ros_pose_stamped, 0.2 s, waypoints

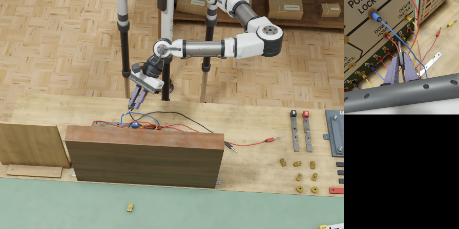R 326 -558 221, 5 -71 -70, -100 -8 1, 13. Base. Camera 1041 -1205 1596, -36 43 -83, 74 67 3
pose: {position: {x: 0.3258, y: -0.5585, z: 0.2210}, orientation: {x: 0.678, y: -0.624, z: 0.282, w: 0.266}}
gripper: {position: 0.0133}
base: {forward: 0.0000, left: 0.0000, turn_left: 0.000}

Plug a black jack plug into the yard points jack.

pose: {position: {x: 0.3813, y: -0.5361, z: 0.2040}, orientation: {x: 0.730, y: -0.563, z: 0.304, w: 0.240}}
gripper: {position: 0.0000}
base: {forward: 0.0000, left: 0.0001, turn_left: 0.000}
